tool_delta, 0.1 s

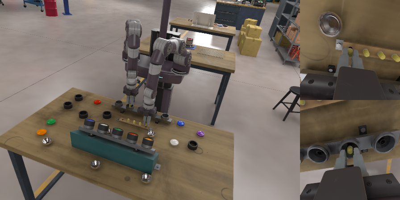R -59 821 1264, 0 100 0, -94 0 34, 19. L 63 853 1089, 0 100 -1, -94 0 34, 12. Base. Camera 1752, 5 53 85, 100 -10 0

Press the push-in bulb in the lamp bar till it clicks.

R501500499500500500487 L476478480500500500488 B500500500
